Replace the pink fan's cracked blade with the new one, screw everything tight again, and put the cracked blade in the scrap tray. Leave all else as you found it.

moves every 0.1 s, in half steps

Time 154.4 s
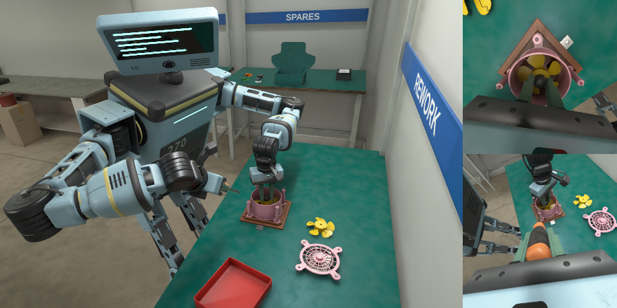C529 R483623429538567564586500449030e389598378 L521671472500600499400500496024e554613542

L501508502502620499500e503480495
L501508502502618499500e503480495
L501508502502618499500e503484497
L501508502500620500500e501488498
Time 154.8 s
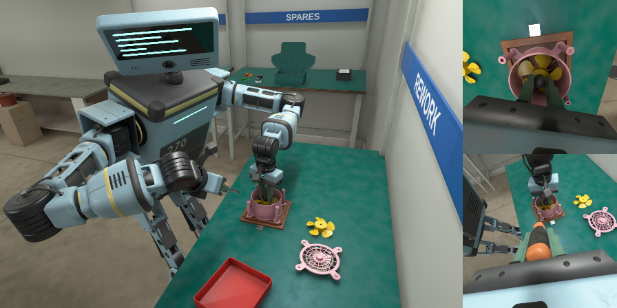C529 R483623429538567564586500449030e389599378 L521671472500600500433500574024e554609541

L501508502500620500500
L501508502502618499500
L501508502502618499500
L502508501502618499500
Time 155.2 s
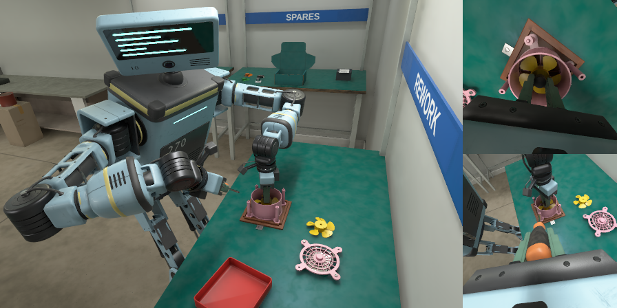C529 R483623429538567564586500449030e389598378 L521671472500600500513500599024e555606541

L502508501500620500500
L502508501500620500500
L502508501502618499500e501486496
L502508499502618499500e500484494
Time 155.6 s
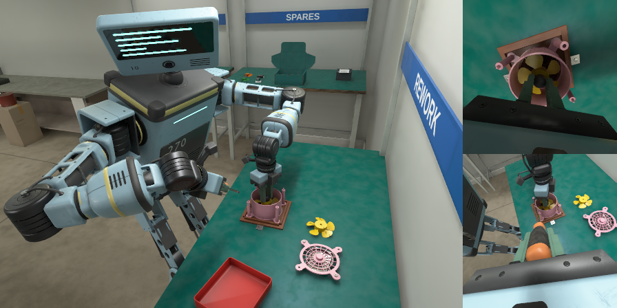C529 R483623429538567564586500449030e389598378 L521671472500600500584500554024e555603540

L500508500502620499500e501488496
L500508500500610500500e501492498
L500508500500570500500
L500508500500528500500
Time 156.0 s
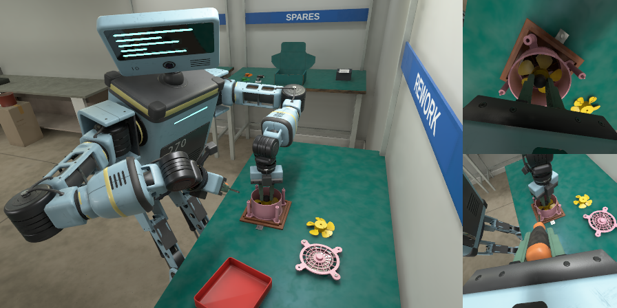C529 R483623429538567564586500449030e389599378 L521671472500600500600500495024e555601539

hold
hold
L500504500
L500502500500492500510
L500500500500452500500
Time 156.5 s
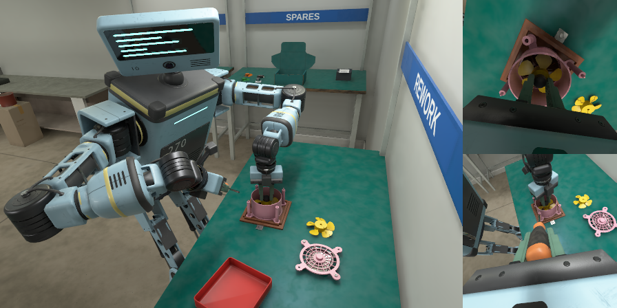C529 R483623429538567564586500449030e389599378 L521671472500600500600500496026e555601539

L500500500500410500500
L501500502498388501500
L501500502498382501500
L500500500500382500500e499508502
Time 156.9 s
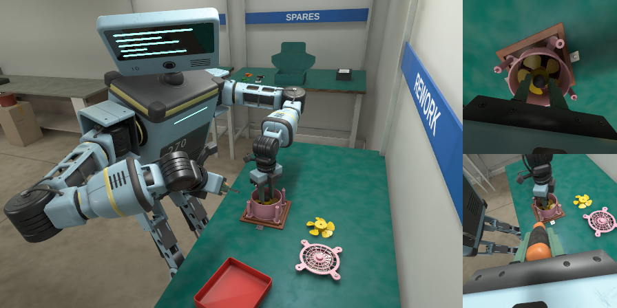C529 R483623429538567564586500449030e389599378 L521671472500600500576500565034e555603541

L500502500500384500500
L499500498500382500500
L500502500500382500500
L500500500499384498500
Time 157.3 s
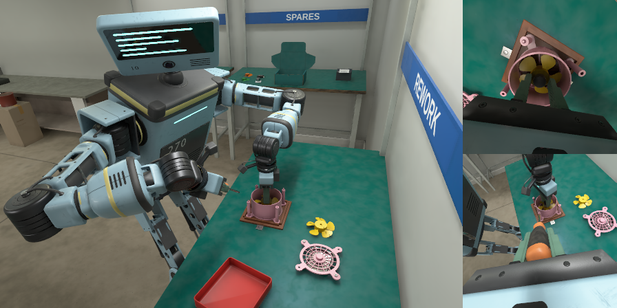C529 R483623429538567564586500449030e389598378 L521671472500600500499500600034e555606541

L500500500499384498500e501508502
L500500500498382501500
L500500500500382500500
L500500500500382500500
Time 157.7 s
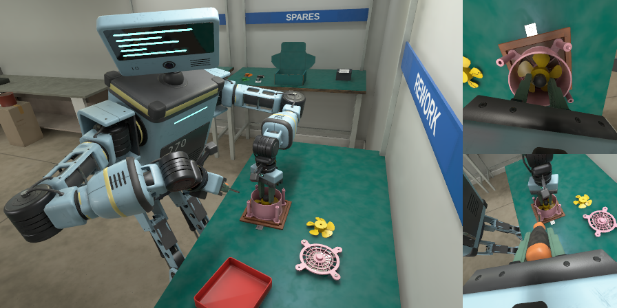C529 R483623429538567564586500449030e389599378 L521671472500600500424500564034e555609541

L499500498500382500500
L500502500500384500500e499512502
L500500500498384499500
L498500501499382498500
